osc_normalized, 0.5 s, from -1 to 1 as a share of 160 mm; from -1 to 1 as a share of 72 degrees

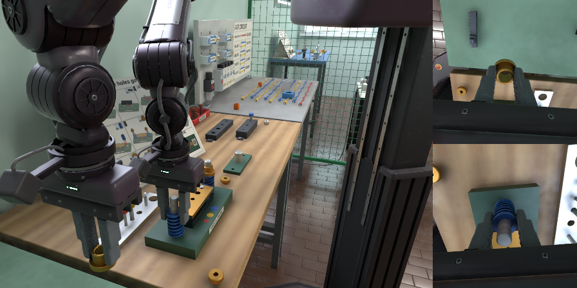R 408 74 71, 0 0 -100, 85 -52 0, 30. L 509 238 146, 0 0 -100, 85 -52 0, 23. Base. Camera 422 571 427, -17 -90 -39, -98 19 0

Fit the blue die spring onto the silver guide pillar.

[-0.001, 0.001, -0.026, -0.003, 0.000, 0.000, 0.16, 0.000, 0.000, 0.000, 0.000, 0.000, 0.000, 1.00, 0.000, 0.000, 0.000]
